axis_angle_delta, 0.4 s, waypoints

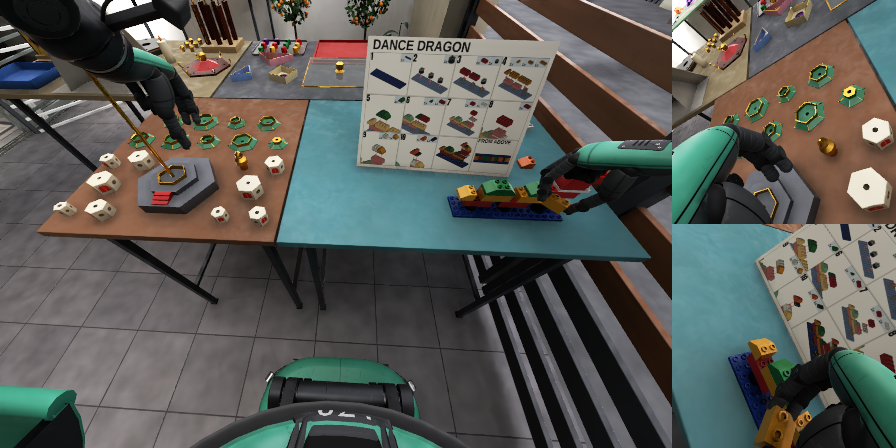R 451 -381 912, 0 1 -100, 80 60 0, 26, tips 15 24 124, 24 65 125, 6 65 125, -10 42 57, -22 42 52. L 513 286 1000, 0 0 -100, -96 -27 0, 60, tips 15 -9 125, 23 -84 126, 6 -84 125, -10 -41 66, -22 -39 60. Base. Head 3 44. Camera 162 4 1224, 57 4 -82, 5 -100 -1

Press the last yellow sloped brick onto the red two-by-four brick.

right position: 5.8 -8.3 3.7; rotation: -0.01 0.01 -1.00 26.3; gripper: 1.1; thumb: 0.3 2.8 -1.0; index: -0.2 -1.5 -0.5; middle: -0.1 -1.3 -0.6; ring: 0.0 0.1 -0.1; little: 0.0 0.0 0.0
left position: 0.0 0.0 0.0; gripper: 6.0; thumb: 0.0 -0.1 0.0; index: 0.0 0.0 0.0; middle: 0.0 0.0 0.0; ring: 0.0 0.0 -0.1; little: 0.0 0.0 0.0
base: 0.0 0.0 0.0
